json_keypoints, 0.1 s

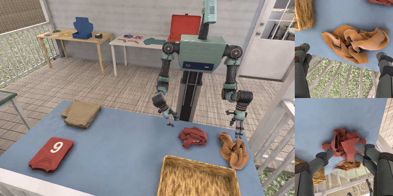R 456 -129 919, -4 55 -84, -93 29 23, 41, tips 0 -29 145, 12 29 147, -12 28 147. L 507 261 983, 27 1 -96, -96 0 -27, 126, tips 0 75 145, 12 -74 146, -12 -74 147. Base. Camera 1319 -170 1761, -79 -15 -59, -20 98 1
{"right": {"points": [460.1, -194.7, 1019.6, 484.0, -137.9, 912.3, 427.7, -120.6, 926.0], "thumb": [0.0, -29.3, 145.3], "index": [11.5, 28.7, 146.8], "middle": [-11.5, 28.0, 147.0]}, "left": {"points": [474.5, 259.9, 1098.3, 437.2, 260.3, 962.9, 577.7, 260.8, 1003.0], "thumb": [0.0, 75.3, 145.3], "index": [11.5, -74.2, 146.3], "middle": [-11.5, -74.0, 146.6]}, "base": [0.0, 0.0, 0.000]}

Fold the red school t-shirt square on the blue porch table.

{"right": {"points": [460.3, -192.0, 1019.8, 484.4, -135.6, 912.2, 427.6, -118.0, 926.1], "thumb": [0.0, -29.8, 146.1], "index": [11.5, 28.8, 146.8], "middle": [-11.5, 28.1, 147.0]}, "left": {"points": [474.5, 262.3, 1097.6, 437.4, 262.4, 962.1, 577.8, 263.0, 1002.4], "thumb": [0.0, 74.8, 145.1], "index": [11.5, -74.4, 146.3], "middle": [-11.5, -73.5, 146.4]}, "base": [-0.4, 4.3, 0.075]}
